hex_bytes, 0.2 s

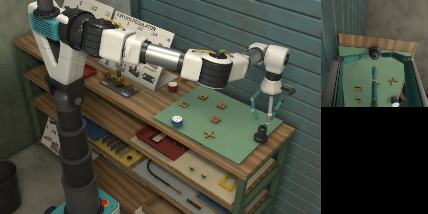R 433 1005 1298, 0 100 0, -91 0 -41, 50, tips 0 -31 200, 27 15 200, -27 16 199. Base. Camera 1971, 0 59 81, 100 -1 0

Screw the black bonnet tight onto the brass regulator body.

7F6805828800800800B68800800800800800800800800800800800800
